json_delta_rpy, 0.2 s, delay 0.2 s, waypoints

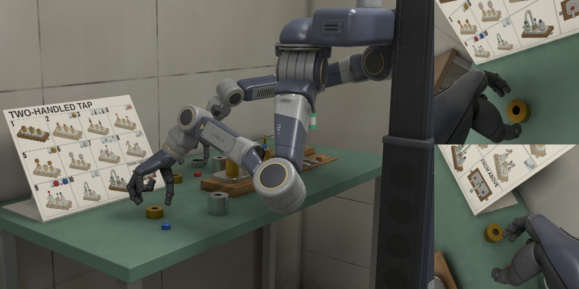R 549 88 68, 0 -1 -100, 84 55 -1, 58, tips 15 10 125, 24 84 125, 6 83 126, -10 40 66, -22 39 59. L 389 401 46, 0 0 -100, -86 -51 0, 59, tips 15 -10 124, 24 -83 125, 7 -84 125, -10 -40 66, -21 -39 59. Base. Camera -678 1372 487, 65 -74 -20, -75 -66 0

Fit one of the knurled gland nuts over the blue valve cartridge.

{"right": {"position": {"x": 34.4, "y": 42.7, "z": -22.0}, "rotation": {"roll": 0.6, "pitch": 0.0, "yaw": -2.4}, "thumb": {"thumb_x": 0.1, "thumb_y": 0.2, "thumb_z": -0.4}, "index": {"index_x": 0.0, "index_y": -0.7, "index_z": 0.0}, "middle": {"middle_x": 0.0, "middle_y": 0.0, "middle_z": -0.4}, "ring": {"ring_x": -0.1, "ring_y": -0.1, "ring_z": -0.9}, "little": {"little_x": 0.2, "little_y": 0.0, "little_z": 0.0}}, "left": {"position": {"x": -0.1, "y": 0.4, "z": -0.2}, "rotation": {"roll": -0.2, "pitch": 0.0, "yaw": -0.4}, "thumb": {"thumb_x": 0.1, "thumb_y": -0.1, "thumb_z": 0.0}, "index": {"index_x": -0.1, "index_y": -0.1, "index_z": -0.2}, "middle": {"middle_x": 0.0, "middle_y": -0.1, "middle_z": 0.0}, "ring": {"ring_x": 0.0, "ring_y": 0.0, "ring_z": -0.1}, "little": {"little_x": 0.4, "little_y": 0.2, "little_z": 0.1}}}
